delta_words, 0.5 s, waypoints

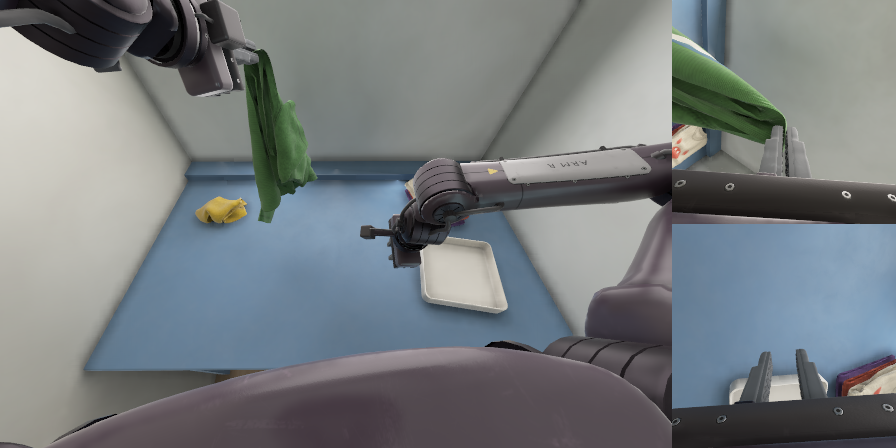R 146 506 288, -1 95 30, -3 -30 95, 25. L -129 114 395, 22 42 88, -16 -88 45, 3. Base. Camera 690, 0 80 59, 100 0 0

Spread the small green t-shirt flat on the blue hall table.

R right 0 tipaway 0 L right 0 tipaway 0 open 1
